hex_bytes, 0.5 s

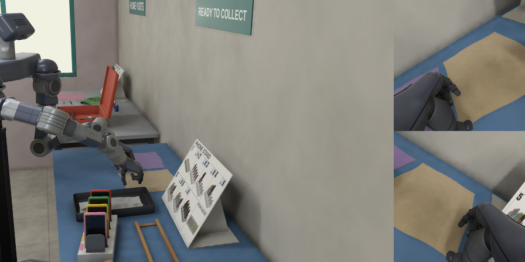R -258 775 1813, -5 98 17, 95 -1 32, 33, tips 15 13 124, 15 80 125, 6 44 74, -10 41 66, -21 39 60. L -322 776 1997, 5 98 -17, -95 0 -32, 34, tips 15 -13 124, 15 -80 125, 6 -43 75, -10 -40 66, -22 -39 59. Base. Camera 820, 1 28 96, 100 -4 0

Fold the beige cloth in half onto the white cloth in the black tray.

7FA7E486B7DF7F57FAA648008008008008008008008008008008008008008008007D28118538317FF806A71800800800800800800800800800800800800800800800800800800
